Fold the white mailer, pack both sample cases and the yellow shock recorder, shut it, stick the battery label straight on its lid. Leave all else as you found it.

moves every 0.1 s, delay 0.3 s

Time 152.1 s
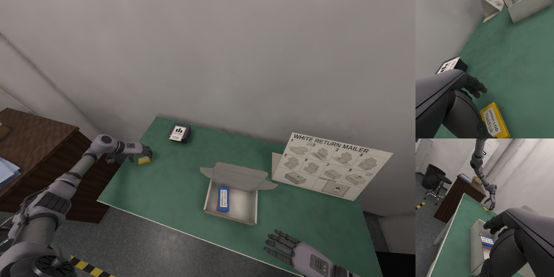C554 R565655239471594517419466548096t515488623i526606624m505606625r484606622l461601604e596621144 L402687349500600500407500464090t515506624i525401626m505401625r485401622l462406607e377617268

hold
hold
Lt500498500i500501500m500501500r500502500l501503501
Lt500495500i500504500m500505500r500505500l501506502
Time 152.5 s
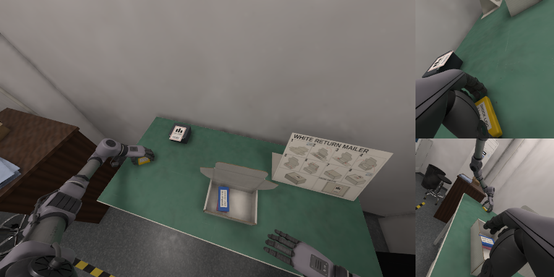C554 R565655239471594517419466548096t515488623i526606624m505606625r484606622l461601604e596621144 L402694349500600500407500464090t515506624i525401626m505401625r485401622l462406607e382622269

Lt500495500i500504500r500505500l501506502
Lt500495500i500504500m500505500r501506500l501504500
Lt500495500i500504500m500505500r501506500l500502499
Lt500495500i500504500m500505500r500505500
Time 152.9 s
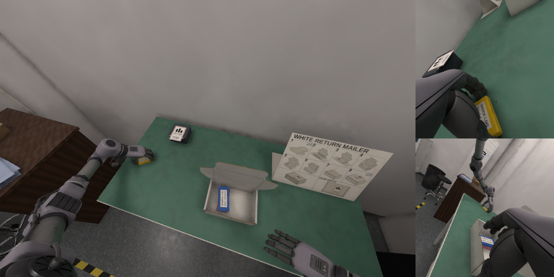C554 R565655239471594517419466548096t515488623i526606624m505606625r484606622l461601604e596621144 L402694349500600500407500464084t515502624i525403626m505404625r485404621l464413610e382622269

Lt500495500i500504500m500505500r500505500
Lt500495500i500504500m500505500r500505500l500502499
Lt500495500i500504500m500505500r500505500l501505500
Lt499500500i500504500m500505500r500500501l501506500
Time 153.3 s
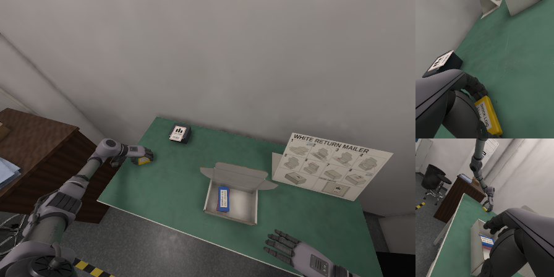C554 R565655239471594517419466548096t515488623i526606624m505606625r484606622l461601604e596621144 L402694349500600500407500464072t515496624i525408626m505410625r485411621l464417610e382622269

Li500504500m500499500r500499500l501506500
Li500504500m500499500l501505500
Lt500499500i500504500l501505500
Lt501494501i500501500m500502500r500501500l499494500
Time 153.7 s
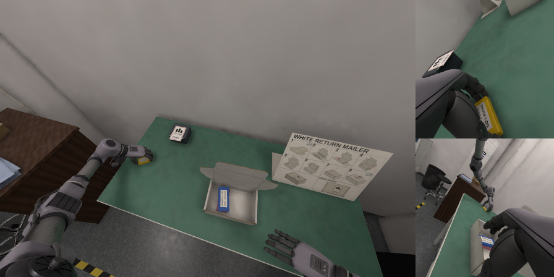C554 R565655239471594517419466548096t515488623i526606624m505606625r484606622l461601604e596621144 L402694349500600500407500464068t515496624i524413626m505413626r486412622l465422609e382622269

Lt501488500i500504500m500504499
Lt501483500i500506500m500505499r500502500
Li499507500r500502500
Li499508500m500505500
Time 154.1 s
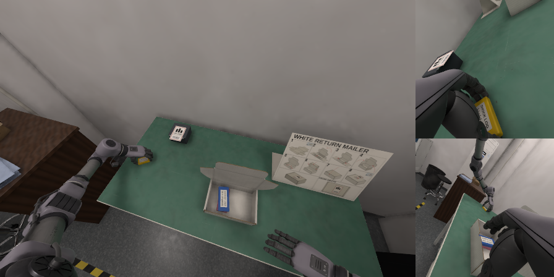C554 R565655239471594517419466548096t515488623i526606624m505606625r484606622l461601604e596621144 L402694349500600500407500464068t515496625i524414626m505413626r486412622l466423609e382622269

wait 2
L505484497
L511470492501501500500
L520472484501506500500
L531482476502510499500
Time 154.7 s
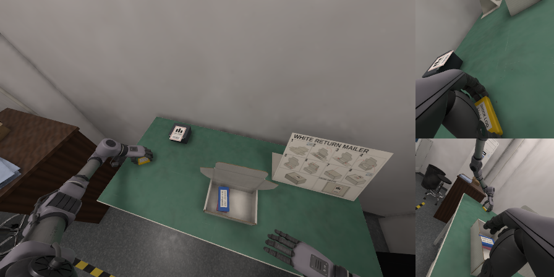C554 R565655239471594517419466548096t515488623i526606624m505606625r484606622l461601604e596621144 L402693349500600500407500464066t515494625i524414626m505413626r486412622l465419609e381622269

L539489471502511499500
L542492468501511499500
L541491470501509499500
L542490470501509500500
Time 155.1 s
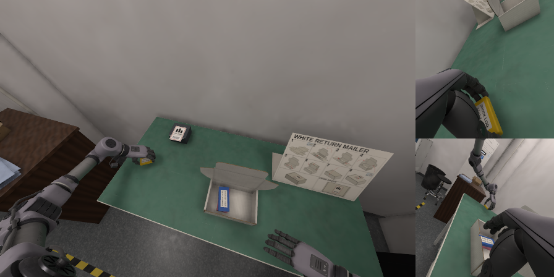C554 R565655239471594517419466548096t515488623i526606624m505606625r484606622l461601604e596621144 L413683341500600503404500473066t515494625i524414626m505413626r486412622l465419609e373615264

L542490471500508500500
L544490471500508500500
L545490472500508500500
L544490473499507500500
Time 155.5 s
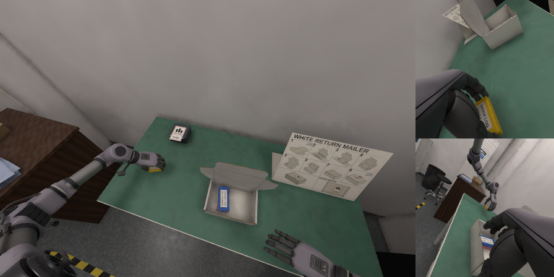C554 R565655239471594517419466548096t515488623i526606624m505606625r484606622l461601604e596621144 L430679328500600504401500487066t515494625i524414626m505413626r486412622l465419609e369613259

L544490475499507500500
L545490475499507500500
L547490476499506499500
L548491477499506500500
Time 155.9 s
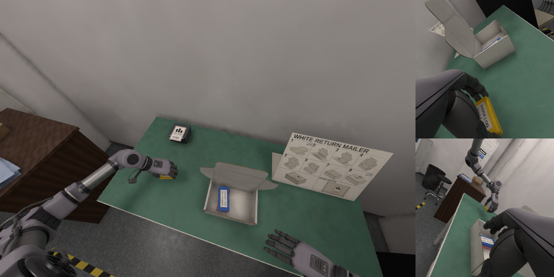C554 R565655239471594517419466548096t515488623i526606624m505606625r484606622l461601604e596621144 L449675316499600504400500498066t515494625i524414626m505413626r486412622l465419609e373619257

L547493479499506500500
L549493480499506500500
L550494481499505500500
L550495483499505500500
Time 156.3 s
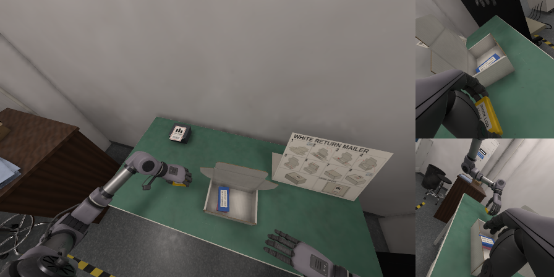C554 R565655239471594517419466548096t515488623i526606624m505606625r484606622l461601604e596621144 L469671306499600503400499507066t515494625i524414626m505413626r486412622l465419609e387634255

L550496484499505500500
L551496485499505499500
L552498487499504499500
L551500488499504500500
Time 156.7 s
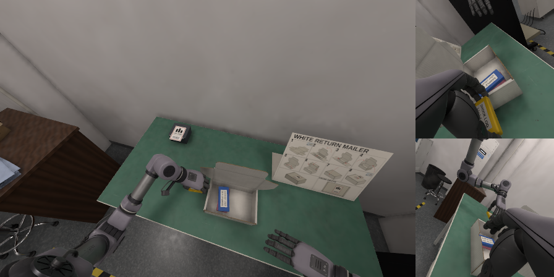C554 R565655239471594517419466548096t515488623i526606624m505606625r484606622l461601604e596621144 L490669298499600502401499515066t515494625i524414626m505413626r486412622l465419609e413649252

L551500489499504500500
L548500491499504500500
L530501495
hold
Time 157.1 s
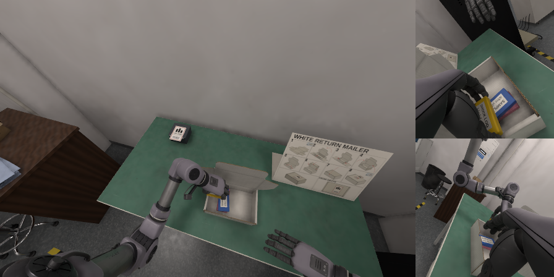C554 R565655239471594517419466548096t515488623i526606624m505606625r484606622l461601604e596621144 L512669293499600501402499521066t515494625i524414626m505413626r486412622l465419609e443654245

L499500500500500499500
hold
hold
L499516501
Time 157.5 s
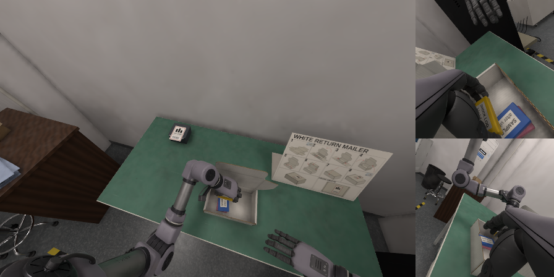C554 R565655239471594517419466548096t515488623i526606624m505606625r484606622l461601604e596621144 L522669291499600500403499524066t515494625i524414626m505413626r486412622l465419609e458652241

L498531501500499500500
L499534500
L500527499
L500521500
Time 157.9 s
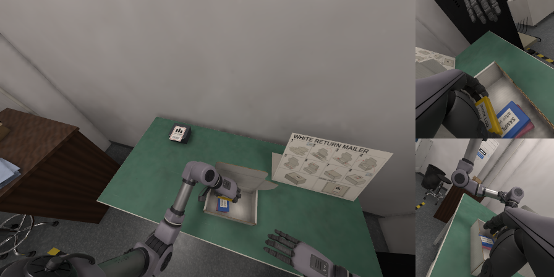C554 R565655239471594517419466548096t515488623i526606624m505606625r484606622l461601604e596621144 L522673291500600500403500524066t515494625i524414626m505413626r486412622l465419609e457653241

L499515500
L500509500
Lt500489500i500506500m500504500
Lt500496500i500502500m500501500r500501500
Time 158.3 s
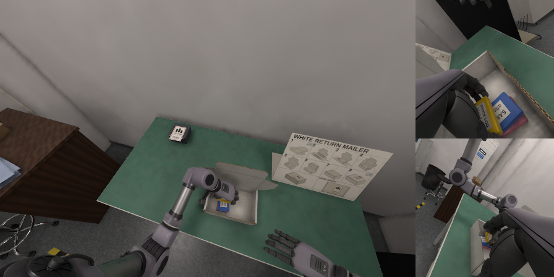C554 R565655239471594517419466548096t515488623i526606624m505606625r484606622l461601604e596621144 L522684291500600500403500523066t515494625i524414626m505413626r486412622l465419609e454653238

Lt500501500i500499500m500499500r500499500
Ll500499500
Li500499500m500499500r500498500l500498500
Lt500501500i500499500m500499500
Lt500503500i500497500m500497500r500496500l499496500
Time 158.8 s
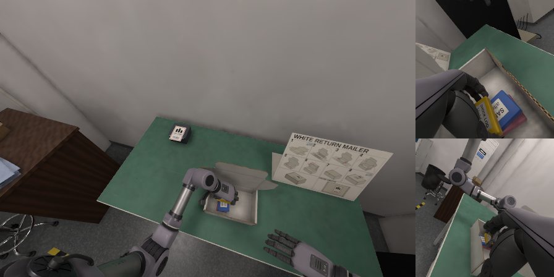C554 R565655239471594517419466548096t515488623i526606624m505606625r484606622l461601604e596621144 L522686291500600500403500523069t515496625i524413626m505412626r485411622l465418609e454654238

Lt500507500i501493500m500493500r499494500l499494500
Lt500505500l499493499
Ll499494499
Ll499494498
Ll499496499
hold
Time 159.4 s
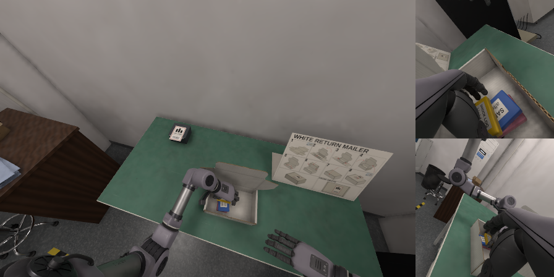C554 R565655239471594517419466548096t515488623i526606624m505606625r484606622l461601604e596621144 L522686291500600500403500523081t515502625i525406626m505405626r485405622l463411609e454654238

hold
L500479500
R500499502t500504501i500498501m500498500r500498500l500498501 L499458500t500502500i500497500m500497500r500497500l500498499
R499495509501502502500i500499500m500499500r500496500 L497452500499499498500t500505500i501494500m500494500r499494500l499495498
R498491517503504505500t500509502i500497501m500499500 L494457498498496496500t500506500i501493500m500493500r499493500l499495498
